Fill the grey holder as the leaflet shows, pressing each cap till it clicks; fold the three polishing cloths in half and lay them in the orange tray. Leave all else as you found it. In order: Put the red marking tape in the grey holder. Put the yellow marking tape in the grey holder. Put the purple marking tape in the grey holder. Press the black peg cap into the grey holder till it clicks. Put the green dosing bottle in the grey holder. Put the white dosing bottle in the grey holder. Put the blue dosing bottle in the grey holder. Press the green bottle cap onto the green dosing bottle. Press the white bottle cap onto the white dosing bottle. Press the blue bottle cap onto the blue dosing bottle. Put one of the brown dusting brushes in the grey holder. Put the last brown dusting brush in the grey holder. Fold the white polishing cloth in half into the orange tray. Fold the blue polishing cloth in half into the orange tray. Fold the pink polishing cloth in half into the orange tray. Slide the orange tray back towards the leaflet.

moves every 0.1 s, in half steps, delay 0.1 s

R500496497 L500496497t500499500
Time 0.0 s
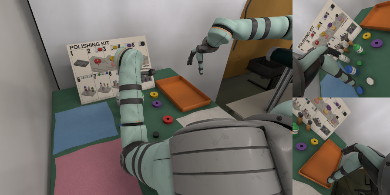C535 R554579419500600500470500595081t513490603i518589604m503590605e636530387 L483594395500600500530500405081t513510603i518411604m503411605e495598317

L503498498500502500500t500494501i500506501m500506500
R502498499 L508498497500504500500t500489501i500511501m500512500
L515498497500508500500t500492501i500506501m500512500
L522500497500514500500t500494500i500504500m500505500
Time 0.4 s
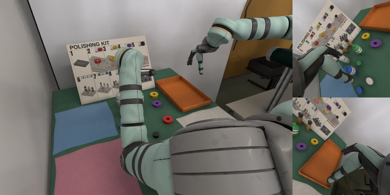C535 R554579419500600500470500595081t513490603i518589604m503590605e636530387 L484594395500600500527500404068t513501605i518420606m503421605e495598317

L530502494500520500500t500497500i500502500
L537502494500524500500t500488501i500509501m500503500
L544504493500528500500t500499500i500502500m500501500
L549504493500532500500t500493500i500503500m500503500
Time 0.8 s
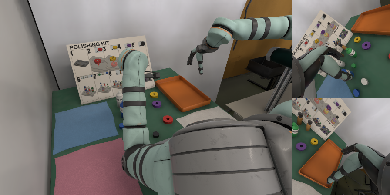C535 R554579419500600500470500595081t513490603i518589604m503590605e636530387 L494596394499600500506500400057t513494605i518425606m503424605e496600316

L550504492502534499500t500504499i500498499m500499500
L549506493500532497500m500499500
L549508493499532498500m500499500
L549508493500534500500
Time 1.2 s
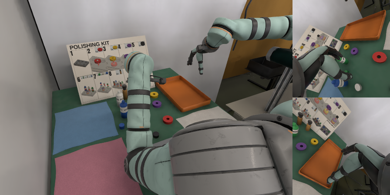C535 R554579419500600500470500595081t513490603i518589604m503590605e636530387 L503598392500600500483500401061t513497604i518424605m503423605e498601315

L544508493500534500500
L540510494500534500500
L537516494500534500500e485498496
L539522492499532498500e483498493
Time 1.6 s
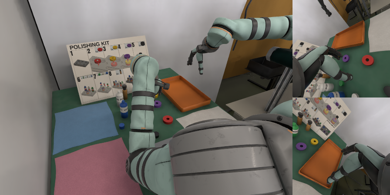C535 R554579419500600500470500595081t513490603i518589604m503590605e636530387 L514602391499600500455499411061t513497604i518424605m503423605e497601314

R500496497 L536524492500532497500
L531526493502534499500
L529526492500532500500
L525526494500528500500
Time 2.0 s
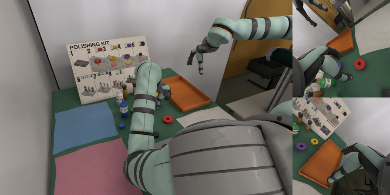C535 R554579419500600500470500595081t513490603i518589604m503590605e636530387 L520608390499600500435500424061t513497604i518424605m503423605e497602313

L521522495500526500500
L518518495499522498500
L517514496500518500500
L512512496500514500500
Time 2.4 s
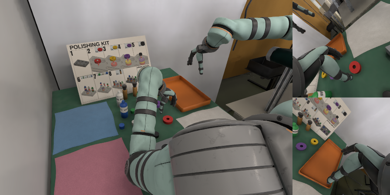C535 R554579419500600500470500595081t513490603i518589604m503590605e636530387 L524613390500600500423500436061t513497604i518424605m503423605e499602313

L509506496500510500500
L508502497500506500500e511502505
L503500498500504500500
hold
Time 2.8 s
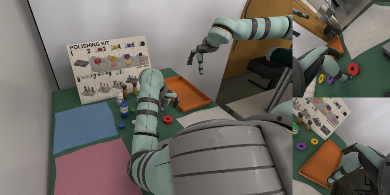C535 R554579419500600500470500595081t513490603i518589604m503590605e636530387 L525614389500600500420500439061t513497604i518424605m503423605e500603313

hold
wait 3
L502494496
hold
hold
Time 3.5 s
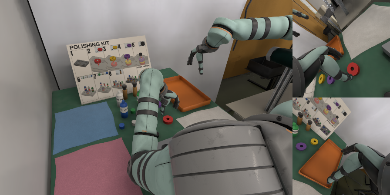C535 R554579419500600500470500595081t513490603i518589604m503590605e636530387 L525614389500600500420500439061t513497604i518424605m503423605e500603313

hold
L499502498
L499510498e489498495
L500522497e484498492
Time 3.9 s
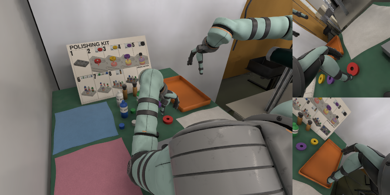C535 R554579419500600500470500595081t513490603i518589604m503590605e636530387 L525616389500600500420500439061t513497604i518424605m503423605e499603312

L500530497e495504489
L499532498
L500530500
L500526500502500499500
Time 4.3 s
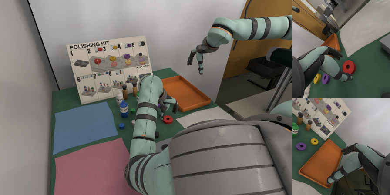C535 R554579419500600500470500595081t513490603i518589604m503590605e636530387 L525623389500600500420500439061t513497604i518424605m503423605e499604310

L500522497
L500516497
L500512497
L500508497
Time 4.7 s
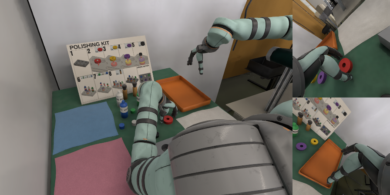C535 R554579419500600500470500595081t513490603i518589604m503590605e636530387 L525628389500600500420500439061t513497604i518424605m503423605e500606308

L502502499
hold
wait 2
Lt500494500i500505500m500505500
hold
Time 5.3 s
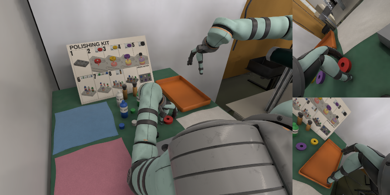C535 R554579419500600500470500595081t513490603i518589604m503590605e636530387 L525628389500600500420500439061t513497604i518424605m503423605e500606308

Lt500494500i500505500m500505500
Lt500495500i500505500m500505500
Lt500495500i500505500m500505500
Lt500495500i500505500m500505500
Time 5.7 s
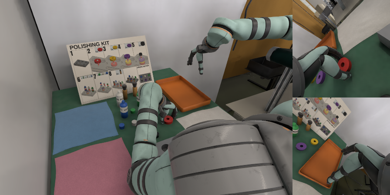C535 R554579419500600500470500595081t513490603i518589604m503590605e636530387 L525628389500600500420500439046t513489604i518431605m504431605e500606308

Lt500496500i500505500m500505500
Lt500496500i500505500m500505500
Lt500501500i500501500m500501500
Lt500493499i500504499m500501499
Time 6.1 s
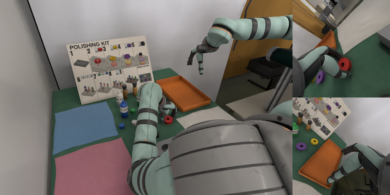C535 R554579419500600500470500595081t513490603i518589604m503590605e636530387 L525628389500600500420500439041t513488604i518435605m504435606e500606308

Lt501485498i500508499m500504499
Lt501479496i500511498m500506498
Lt501481496
Lt501481496i499513498m500508498
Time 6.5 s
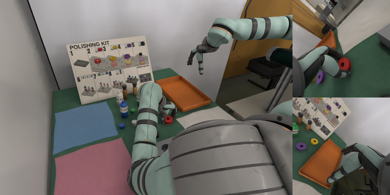C535 R554579419500600500470500595081t513490603i518589604m503590605e636530387 L525628389500600500420500439038t513486604i518435605m503434605e500606308

hold
hold
L500490497
L500480497
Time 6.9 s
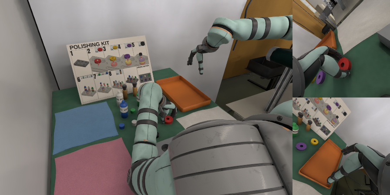C535 R554579419500600500470500595081t513490603i518589604m503590605e636530387 L525627389500600500420500439038t513486604i518435605m503435605e500606308

L500466497
L500454497500502500500
L500438497500504500500e487482524
L499426491500506500500
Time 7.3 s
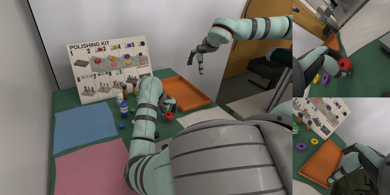C535 R554579419500600500470500595081t513490603i518589604m503590605e636530387 L525616389500600501419501441038t513486604i518435605m503435605e497603311

L497426475500510500500
L496432459500516500500
L493448444497526500500
L491464435497532500500e456484487
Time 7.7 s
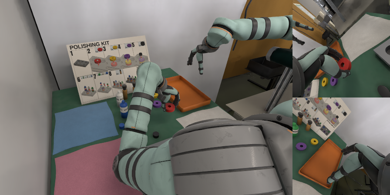C535 R554579419500600500470500595081t513490603i518589604m503590605e636530387 L524604381500600501413500451038t513486604i518435605m503435605e488598312

L491474428500534500500e459488477
L492478423499536498500e457488469
L494484419497534500500e459488466
L495490416497532500500e461490462
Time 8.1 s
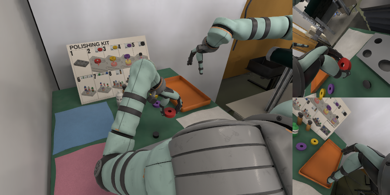C535 R554579419500600500470500595081t513490603i518589604m503590605e636530387 L522599362500600501403500478038t513486604i518436605m503435605e479596305

L497496416497530500500e465494456
L500500420497526500500e471496455
L501500428497522500500e477498460
L501502438497518500500
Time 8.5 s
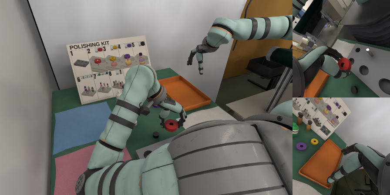C535 R554579419500600500470500595081t513490603i518589604m503590605e636530387 L522599347500600501400500494038t513486604i518436605m503435605e472595295

L502502450497514500500
L502502462499512498500
L502500474499510498500
L500498483
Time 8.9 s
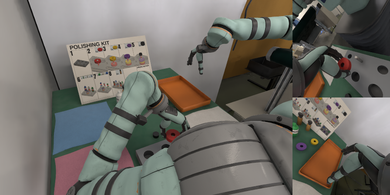C535 R554579419500600500470500595081t513490603i518589604m503590605e636530387 L522600339501600501400501504038t513486604i518436605m503435605e470595289

L501498492498502501500
L502498496
hold
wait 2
L504498492
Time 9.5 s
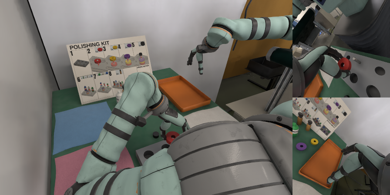C535 R554579419500600500470500595081t513490603i518589604m503590605e636530387 L522600338500600500400500504038t513486604i518436605m503435605e469594288

L507500485
L511502478e510512486
L514506471
L514508471
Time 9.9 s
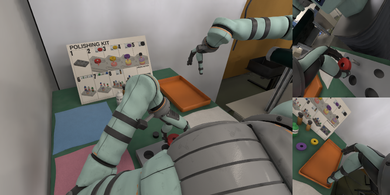C535 R554579419500600500470500595081t513490603i518589604m503590605e636530387 L524601333500600500400500504038t513486604i518436605m503435605e470596285

L510510476
L507512483
L506514491
L504510495
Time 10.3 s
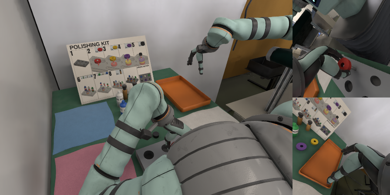C535 R554579419500600500470500595081t513490603i518589604m503590605e636530387 L525605330500600500400500504038t513486604i518436605m503435605e472599281

L502504499
L502500499
hold
hold
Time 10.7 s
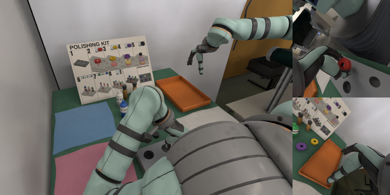C535 R554579419500600500470500595081t513490603i518589604m503590605e636530387 L525605330500600500400500504038t513486604i518436605m503435605e473599280

L500498497
L500500497
L500502500
L500502500
L502504499
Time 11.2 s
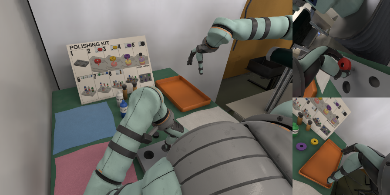C535 R554579419500600500470500595081t513490603i518589604m503590605e636530387 L525606330500600500400500505038t513486604i518436605m503435605e473600279

L502508499
L500508497
L500508497
L500508500
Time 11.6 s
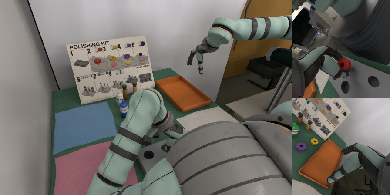C535 R554579419500600500470500595081t513490603i518589604m503590605e636530387 L525608330500600500400500505038t512486604i518435605m503435605e474601278

L500506500
L500504497e510510498
L500502497
L500500497
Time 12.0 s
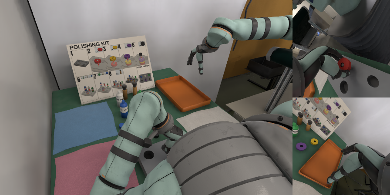C535 R554579419500600500470500595081t513490603i518589604m503590605e636530387 L525610330500600500400500504038t512486604i518435605m503435605e476603277

L500500497
hold
hold
hold
L500500497
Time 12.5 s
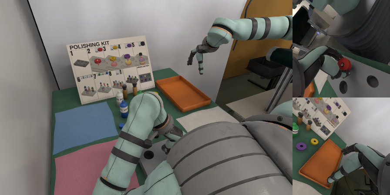C535 R554579419500600500470500595081t513490603i518589604m503590605e636530387 L525610330500600500400500505038t512486604i518435605m503435605e476603277

L500504497m501507499
L499508498
L499512498
L502516499
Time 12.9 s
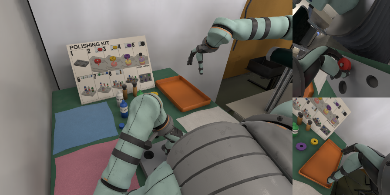C535 R554579419500600500470500595081t513490603i518589604m503590605e636530387 L525613330500600500400500505038t512485604i518435605m503434605e478604276

L500520497
L500520497
L502518499
L500514500
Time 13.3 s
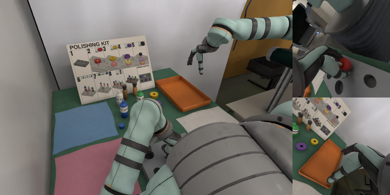C535 R554579419500600500470500595081t513490603i518589604m503590605e636530387 L525617330500600500400500505038t512486604i518435605m504434605e481606273

L500512500
L500508497
L500502497
Lt503481496e508506501
